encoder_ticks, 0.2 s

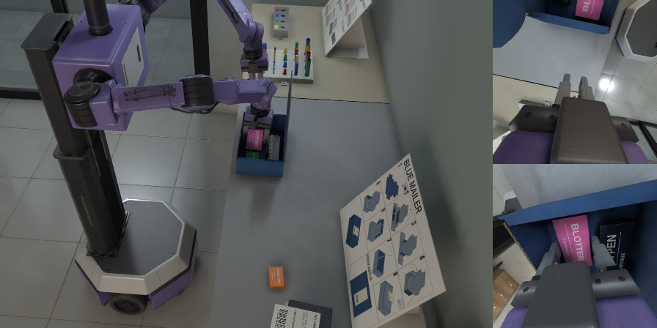R joints 97 -7 51 63 -36 -73 -12, 508 51 22, -10 0 -99, 99 -3 -10, 62. L joints 125 47 41 110 -60 -64 -23, 503 221 125, 14 -7 -99, -99 2 -14, 19. Torso joints 757. Base. Camera 552 -1224 1175, -4 70 -71, 100 7 2
3151,1972,2625,2760,1639,1216,1911,62,3469,2585,2518,3302,1363,1316,1786,19,757,0,0,2048

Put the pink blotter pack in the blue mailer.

3200,1995,2652,2803,1648,1189,1938,69,3339,2527,2636,3203,1537,1360,1680,18,756,0,0,2048
